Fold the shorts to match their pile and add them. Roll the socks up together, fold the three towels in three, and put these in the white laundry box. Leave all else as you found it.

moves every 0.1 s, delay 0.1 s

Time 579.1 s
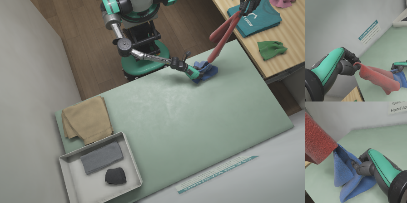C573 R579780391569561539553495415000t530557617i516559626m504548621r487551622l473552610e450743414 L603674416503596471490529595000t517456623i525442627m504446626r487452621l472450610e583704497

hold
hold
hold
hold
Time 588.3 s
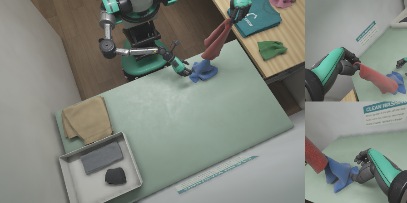C573 R554766390574565517531489406043t515518624i521576625m504576625r487576622l473578610e426738408 L593680410503596471490530595000t517456623i525442627m504447625r487452621l472450610e586709497

R471481496497493499500
R472478495497493499500
R473477495497493498500
R474476494497493498500
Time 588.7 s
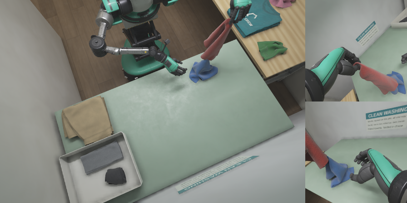C573 R542758388573565521540484410043t515518624i521576625m504576625r487576622l473578610e413733409 L593680410503596471490530595000t517456623i525442627m504447625r487452621l472450610e586709497

R476476494497493499500
R485484497498495499500e486487505
R494494499
hold
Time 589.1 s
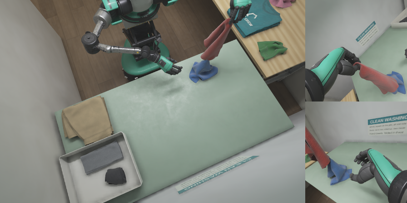C573 R534750387573564524547480414043t515518624i521576625m504576625r487576622l473578610e403727411 L593680410503596471490530595000t517456623i525442627m504447625r487452621l472450610e586709497

hold
hold
hold
R500499501
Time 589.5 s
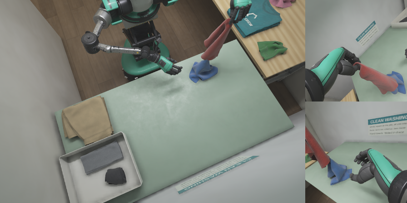C573 R534750386573564524547480414043t515518624i521576625m504576625r487576622l473578610e403727411 L593680410503596471490529595000t517456623i525442627m504447625r487452621l472450610e586709497

hold
hold
hold
hold
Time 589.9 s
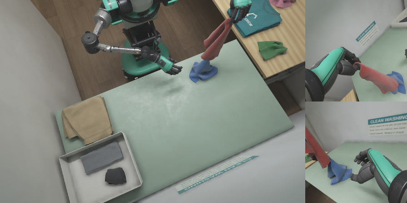C573 R534750387573564524547480414043t515518624i521576625m504576625r487576622l473578610e403727411 L593680410503596471490530595000t517456623i525442627m504447625r487452621l472450610e586709497

hold
hold
hold
hold
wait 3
